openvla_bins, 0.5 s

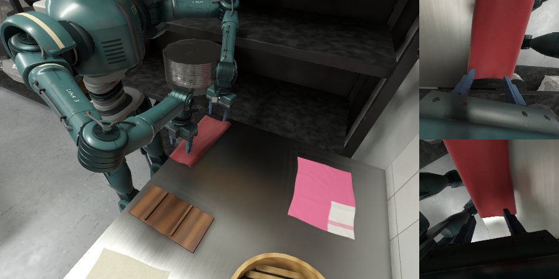R -106 22 847, -10 69 72, 82 47 -34, 61. L 36 -107 988, -10 68 73, -82 -47 32, 61. Base. Camera 1522, 3 -72 -69

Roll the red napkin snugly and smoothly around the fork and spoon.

153 161 134 119 135 120 142 150 159 136 120 136 119 142 128 128 128
